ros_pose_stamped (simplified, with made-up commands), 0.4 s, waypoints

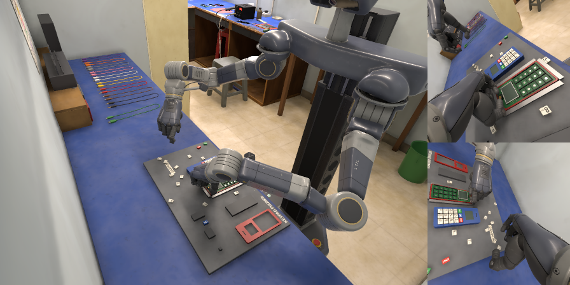R 504 -203 106, 0 0 -100, 64 77 0, 28, tips 16 17 107, 16 77 108, 6 44 74, -10 40 66, -22 39 60. L 486 -1 18, 0 0 -100, 0 100 0, 4, tips 17 -33 107, 18 -61 108, 7 -44 69, -10 -41 61, -21 -40 55. Base. Camera 805 496 673, -44 -66 -61, -85 53 4
right_pose: {position: {x: 0.5036, y: -0.2029, z: 0.1058}, orientation: {x: -0.342, y: -0.940, z: 0.001, w: 0.000}}
right_gripper: {position: 0.0284}
right_thumb: {thumb_x: 0.0158, thumb_y: 0.0169, thumb_z: 0.1066}
right_index: {index_x: 0.0160, index_y: 0.0771, index_z: 0.1078}
right_middle: {middle_x: 0.0059, middle_y: 0.0435, middle_z: 0.0740}
right_ring: {ring_x: -0.0100, ring_y: 0.0401, ring_z: 0.0659}
right_little: {little_x: -0.0217, little_y: 0.0388, little_z: 0.0598}
left_pose: {position: {x: 0.4859, y: -0.0007, z: 0.0176}, orientation: {x: -0.002, y: -1.000, z: -0.001, w: 0.000}}
left_gripper: {position: 0.0044}
left_thumb: {thumb_x: 0.0174, thumb_y: -0.0328, thumb_z: 0.1065}
left_index: {index_x: 0.0180, index_y: -0.0609, index_z: 0.1080}
left_middle: {middle_x: 0.0066, middle_y: -0.0435, middle_z: 0.0686}
left_ring: {ring_x: -0.0098, ring_y: -0.0408, ring_z: 0.0612}
left_little: {little_x: -0.0214, little_y: -0.0401, little_z: 0.0555}
base: {forward: 0.0000, left: 0.0000, turn_left: 0.000}

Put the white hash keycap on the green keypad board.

right_pose: {position: {x: 0.5035, y: -0.2031, z: 0.1057}, orientation: {x: -0.343, y: -0.939, z: 0.001, w: -0.001}}
right_gripper: {position: 0.0281}
right_thumb: {thumb_x: 0.0157, thumb_y: 0.0168, thumb_z: 0.1065}
right_index: {index_x: 0.0160, index_y: 0.0769, index_z: 0.1075}
right_middle: {middle_x: 0.0059, middle_y: 0.0436, middle_z: 0.0745}
right_ring: {ring_x: -0.0101, ring_y: 0.0405, ring_z: 0.0659}
right_little: {little_x: -0.0209, little_y: 0.0389, little_z: 0.0597}
left_pose: {position: {x: 0.4897, y: 0.0030, z: 0.0343}, orientation: {x: 0.080, y: -0.997, z: 0.001, w: -0.002}}
left_gripper: {position: 0.0048}
left_thumb: {thumb_x: 0.0175, thumb_y: -0.0325, thumb_z: 0.1069}
left_index: {index_x: 0.0176, index_y: -0.0603, index_z: 0.1080}
left_middle: {middle_x: 0.0066, middle_y: -0.0436, middle_z: 0.0736}
left_ring: {ring_x: -0.0098, ring_y: -0.0392, ring_z: 0.0642}
left_little: {little_x: -0.0214, little_y: -0.0387, little_z: 0.0591}
